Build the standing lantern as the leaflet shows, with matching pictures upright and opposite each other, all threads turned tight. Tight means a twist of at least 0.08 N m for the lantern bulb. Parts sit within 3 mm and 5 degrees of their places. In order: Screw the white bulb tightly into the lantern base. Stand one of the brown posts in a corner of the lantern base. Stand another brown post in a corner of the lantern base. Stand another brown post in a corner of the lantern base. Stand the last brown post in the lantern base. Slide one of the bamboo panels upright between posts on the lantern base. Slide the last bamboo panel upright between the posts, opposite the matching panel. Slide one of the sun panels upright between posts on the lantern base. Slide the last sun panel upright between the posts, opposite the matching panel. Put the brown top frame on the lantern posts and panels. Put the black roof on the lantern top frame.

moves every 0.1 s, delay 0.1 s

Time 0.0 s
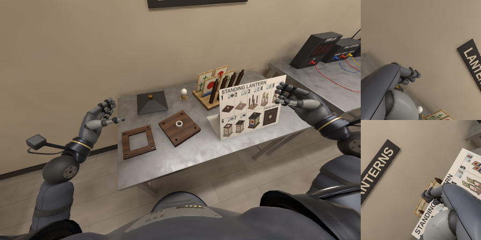C552 R586567333417502556556508582096t515488623i521606624m504606625r487607622l472604602e590624235 L440579324578494562562496422096t515512623i521394624m504394625r487393622l472396602e412622205 E493553

hold
R500498500 L500498500
R500492500e500492500 L500492500e500492500
R500485500e499484500 L500485500e500484499
R500479500e500479500 L500479500e500479500
R500475500e503478502 L500475499e500480503
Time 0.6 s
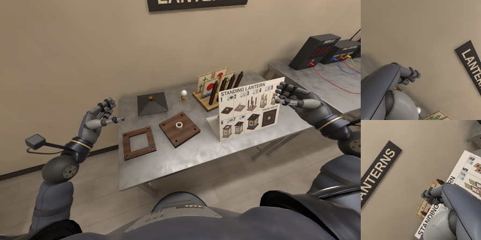C552 R586567333417502556556508582096t515488623i521606624m504606625r487607622l472604602e590624236 L440579324578494562562496422096t515512623i521394624m504394625r487393622l472396602e412622206 E493553

R500474500e504478502 L500475500e500481503
R500478500e501479500 L500478500e500480501
R500479500e500479500 L500479500e500480500
R500480500e499480500 L500480500e500480500
R500481499e499480499 L500481500e500480499
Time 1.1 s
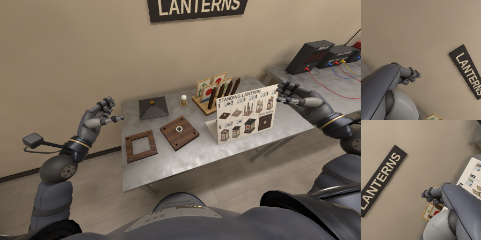C552 R586565333417502556556508582096t515488623i521606624m504606625r487607622l472604602e591623236 L440578324578495562562496422096t515512623i521394624m504394625r487393622l472396602e412622207 E493553

R500481500e499480499 L500481500e500480499
R500480500e500480500 L500479500e500480500
R500480500e500480500 L500479500e500480500
R500483500e497481498 L500484500e500479497
R500490500e494486497 L500491500e500482495
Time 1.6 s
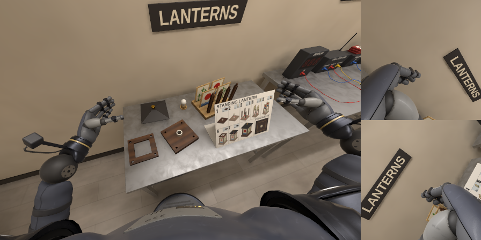C552 R586566333417502556556508582096t515488623i521606624m504606625r487607622l472604602e591623236 L440578324578495562562496422096t515512623i521394624m504394625r487393622l472396602e412622206 E493553

hold
hold
hold
hold
hold
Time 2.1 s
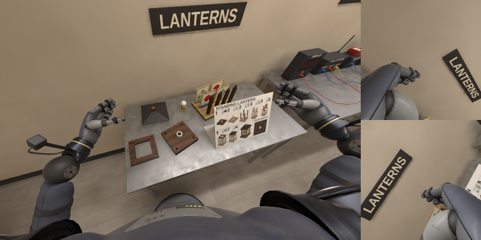C552 R586567333417502556556509582096t515488623i521606624m504606625r487607622l472604602e590624235 L440580324578495562562496422096t515512623i521394624m504394625r487393622l472396602e412622205 E493553

B500500498
B500500492
B500500483
B500500473
R501500499 B500500465
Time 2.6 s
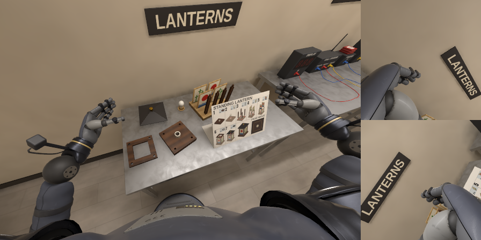C552 R586567333417502556556508582096t515488623i521606624m504606625r487607622l472604602e590624235 L440580324578494562562496422096t515512623i521394624m504394625r487393622l472396602e412622205 E493553

B500500456
R501500499 L501500500 B500500449
B500500442
B500500436
B500500430
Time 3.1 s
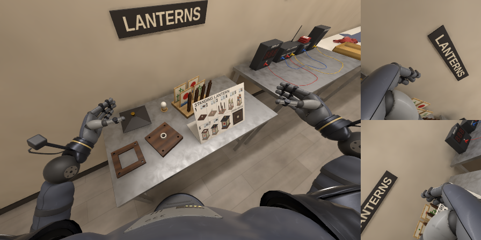C552 R587567333417502556556508582096t515488623i521606624m504606625r487607622l472604602e590624235 L440580324578494562562496422096t515512623i521394624m504394625r487393622l472396602e412622206 E493553

L501499500 B500500426
B500500422
B500500420
R501499499 L500500500 B500500419
B500500419
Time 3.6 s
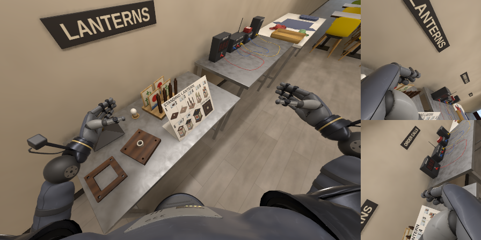C552 R587567333417502556556508582096t515488623i521606624m504606625r487607622l472604602e589624238 L440579324578495562562496422096t515512623i521394624m504394625r487393622l472396602e413622203 E493553

R500500500 B500500420
B500500423
B500500426
B500500430
B500500435
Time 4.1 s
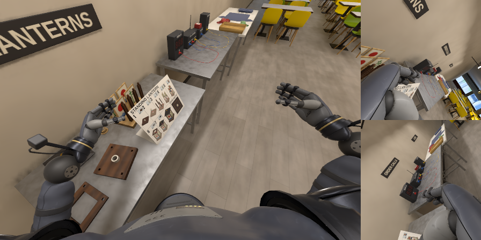C552 R587567333417502556556508582096t515488623i521606624m504606625r487607622l472604602e590624235 L440579324578494562562496422096t515512623i521394624m504394625r487393622l472396602e412622206 E493553

B500500441
R499500500 B500500448
L499500499 B500500456
B500500465
R499499500 B500500474
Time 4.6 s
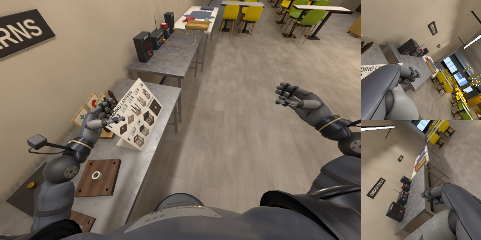C552 R587567333417502556556508582096t515488623i521606624m504606625r487607622l472604602e590624235 L440579324578494562562496422096t515512623i521394624m504394625r487393622l472396602e412622206 E493553

L499500500 B500500482
R498500501 L498500500 B500500491
B504500497
B512500498
R500500502 B523500495
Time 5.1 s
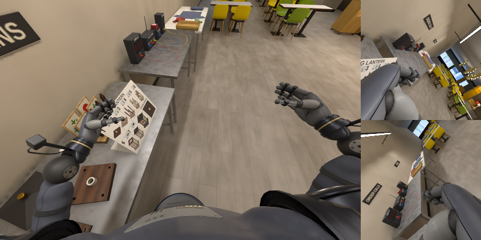C552 R586567333417502556556508583096t515488623i521606624m504606625r487607622l472604602e590624237 L440579325578494562562496422096t515512623i521394624m504394625r487393622l472396602e412622207 E493553

B535500491
B545500489
B552499486
B558499484
B562499485
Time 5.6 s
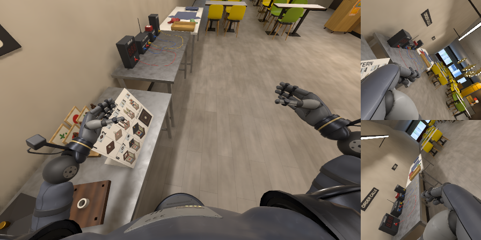C552 R586567333417502556556508582096t515488623i521606624m504606625r487607622l472604602e590624235 L440579324578494562562496422096t515512623i521394624m504394625r487393622l472396602e412622206 E493553

B565499485
B566499483
B564499484
B560499485
L501499498 B555499486
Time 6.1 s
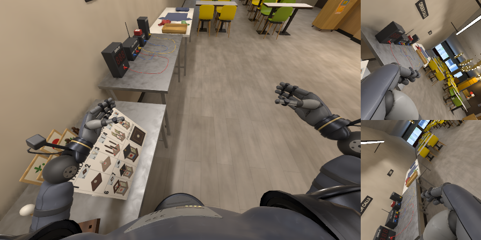C552 R586567333417502556556509582096t515488623i521606624m504606625r487607622l472604602e590624234 L440580324578495562562496422096t515512623i521394624m504394625r487393622l472396602e412622205 E493552

B548499489
B539500491
B529500494
B518500495
B507500497
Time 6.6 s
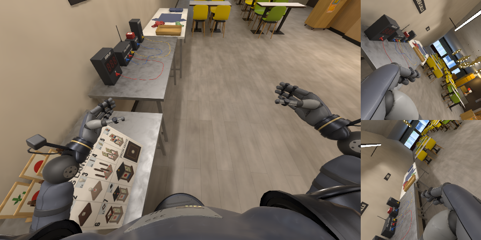C552 R586567333417502556556509582096t515488623i521606624m504606625r487607622l472604602e590624234 L440580324578495562562496422096t515512623i521394624m504394625r487393622l472396602e412622204 E493552

B501500503
B499500511
B500500519
B500500527
R498501503 L498501502 B500500534
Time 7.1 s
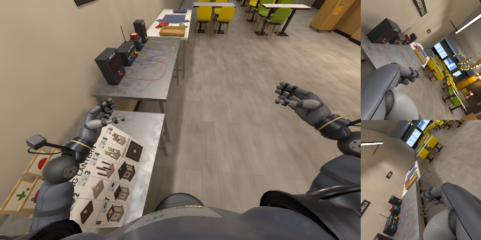C552 R586567333417502556556508582096t515488623i521606624m504606625r487607622l472604602e590624235 L440579324578495562562496422096t515512623i521394624m504394625r487393622l472396602e412622206 E493553

B500500541
B500500547
B500500553
B500500559
L500500500 B500500564
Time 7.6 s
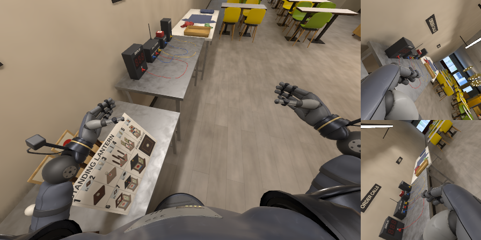C552 R586567333417502556556508582096t515488623i521606624m504606625r487607622l472604602e590624236 L439579324578495562562496422096t515512623i521394624m504394625r487393622l472396602e411622205 E493553

R499500501 B500500569
L499500499 B500500573
B500500576
B500500579
B500500581
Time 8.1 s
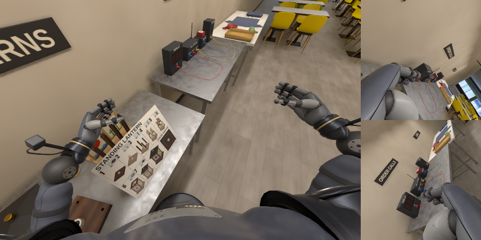C552 R586567334417502556556508583096t515488623i521606624m504606625r487607622l472604602e590624236 L439580324578495562562496422096t515512623i521394624m504394625r487393622l472396602e411621205 E493553

B500500583
B500500583
B500500583
B500500582
B500500581
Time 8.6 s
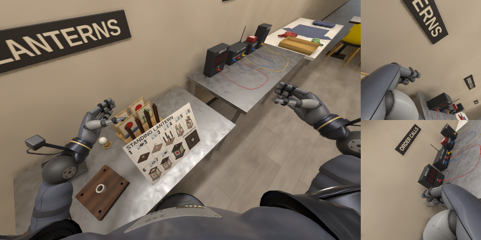C552 R586567334417502556556508583096t515488623i521606624m504606625r487607622l472604602e590624235 L439580324578495562562496422096t515512623i521394624m504394625r487393622l472396602e411621205 E493553

B500500578
B500500575
B500500572
B500500568
B500500562
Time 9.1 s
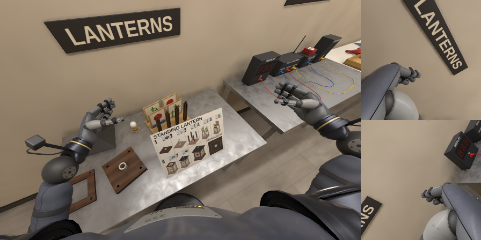C552 R586567334417502556556508583096t515488623i521606624m504606625r487607622l472604602e590624233 L439580324578495562562496422096t515512623i521394624m504394625r487393622l472396602e411621207 E493553

B500500557
B500500551
B500500545
R501500499 B500500538
L501500500 B500500531
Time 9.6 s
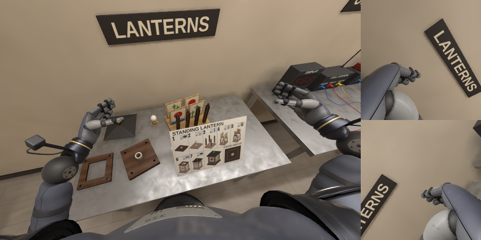C552 R586567333417502556556508582096t515488623i521606624m504606625r487607622l472604602e590624235 L439580324578495562562496422096t515512623i521394624m504394625r487393622l472396602e411621205 E493553

B500500523
B500500516
R501500499 L501499501 B500500508
hold
hold
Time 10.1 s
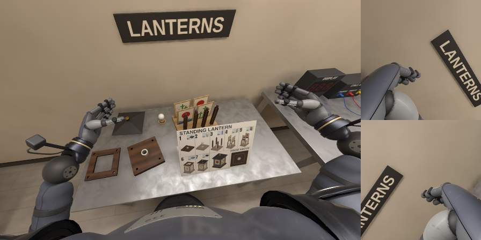C552 R586567333417502556556508582096t515488623i521606624m504606625r487607622l472604602e590624235 L440579324578494562562496422096t515512623i521394624m504394625r487393622l472396602e412622206 E493553

hold
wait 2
E508499
E530497
E556494
E571492
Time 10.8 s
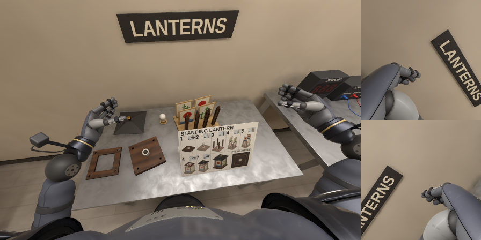C552 R593567327421502561561508579096t515488623i521606624m504606625r487607622l472604602e590624229 L446579328582494557557496418096t515512623i521394624m504394625r487393622l472396602e410622211 E497552

E564493
hold
hold
hold
hold
